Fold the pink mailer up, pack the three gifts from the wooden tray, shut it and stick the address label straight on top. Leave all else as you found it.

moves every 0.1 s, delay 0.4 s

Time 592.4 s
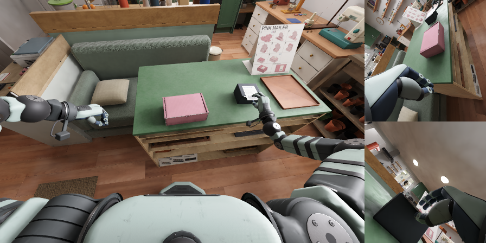C557 R605628372499553585500415553012t513528604i518554606m504553605r491534555e621579275 L423606317500600500436500423000t512465604i518458606m503459605r490458602e376569244 E500557

Rt500504499i500492498m501491497
Rt500507498i499491497m501491497
Rt500510496i499491497m501490496
Rt500514494i498490495m500490494
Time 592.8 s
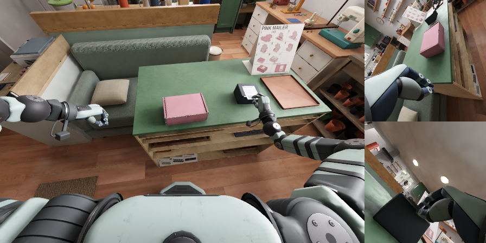C557 R605628372499553585500415553000t514534604i518546604m503546604r491534555e621579275 L423606317500600500436500423000t512465604i518458606m503459605r490458602e376569244 E500557

Rt501517492
R500499499t501520491i499494497
R500490499
R500479500t499509498i501502501m499500500
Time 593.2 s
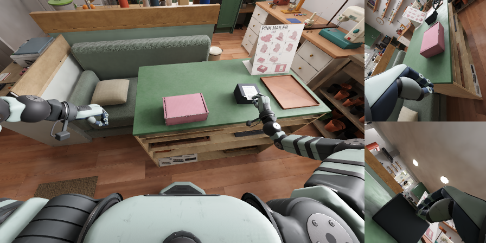C557 R605628372500553585500415553000t514532605i518542604m504543604r491534555e621579276 L423606317500600500436500423000t512465604i518458606m503459605r490458602e376569244 E500557

R500469500499500500500t500512497i502503500m499500499
R500463499498500500500t500514496i502504500
R500457498495500500500t501516495i502503500m498499498
R501454498493500500500t500515494i502498499m498496497
